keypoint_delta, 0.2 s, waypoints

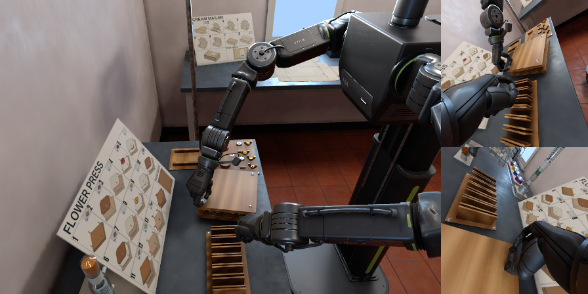R -56 678 601, 0 100 0, -54 0 -84, 7, tips 15 25 90, 15 51 92, 5 38 54, -9 35 48, -18 34 44. L 78 613 416, 0 100 0, 60 0 -80, 0, tips 28 -66 79, 24 -93 101, 4 -33 54, -8 -32 50, -18 -31 46. Base. Camera 736, 0 61 79, 100 0 0

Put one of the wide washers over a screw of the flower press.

R500504500496500494504500506t500503499i500497499m500500500r500499501l501500500 L500500500t500499500i500500500m500500500r500500500l500500501 B500501500
